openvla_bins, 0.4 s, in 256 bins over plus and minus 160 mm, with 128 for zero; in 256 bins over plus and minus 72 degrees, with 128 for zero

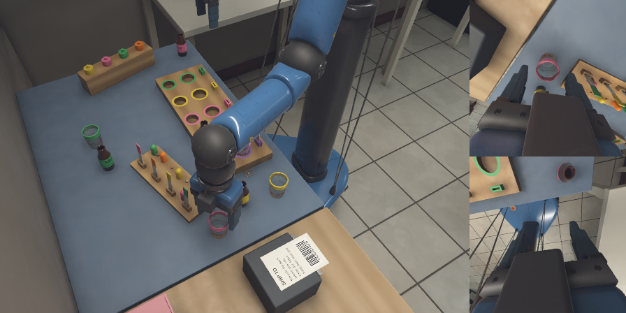R -86 -437 1197, 0 64 77, -49 -67 55, 75. L -36 124 817, 0 63 77, -86 -40 32, 68. Base. Camera 792, 0 -63 -77

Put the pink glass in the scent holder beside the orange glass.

128 128 128 128 128 128 203 128 145 148 128 128 128 185 128 128 128
